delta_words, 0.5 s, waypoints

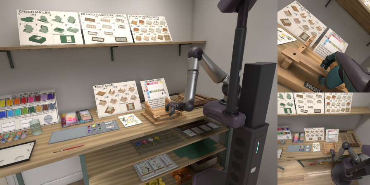R 220 507 1149, -22 86 46, -35 -51 79, 26, tips 15 26 124, 23 66 125, 6 67 125, -10 42 56, -22 42 51. Base. Camera 580, -1 27 96, 100 4 0

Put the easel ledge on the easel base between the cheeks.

R left 1 down 3 away 2 tipnear 9 tipright 4 close 15t501511497i499494498m500495498r500500501l500500500 B500500500
